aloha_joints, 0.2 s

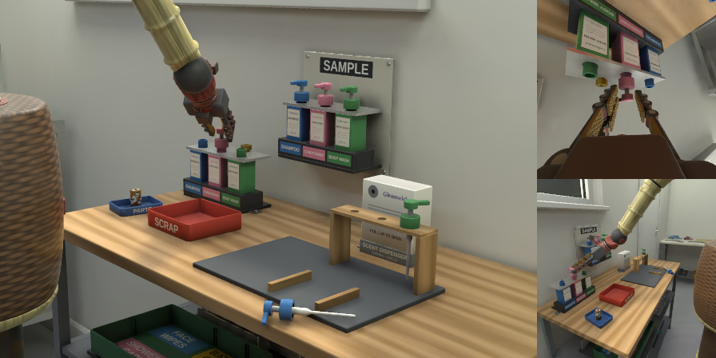R joints -23 15 87 42 -58 -28 -141, 677 397 187, 50 65 -57, -78 62 2, 34. Torso joints 420. Base. Camera -69 -1326 517, 44 87 -23, 89 -45 1
[-0.404, 0.268, 1.517, 0.726, -1.015, -0.485, -2.468, 0.26, 0.420, 0.000, 0.000, 0.000]

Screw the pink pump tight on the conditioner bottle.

[-0.400, 0.249, 1.525, 0.740, -1.017, -0.488, -2.469, 0.26, 0.420, 0.000, 0.000, 0.000]
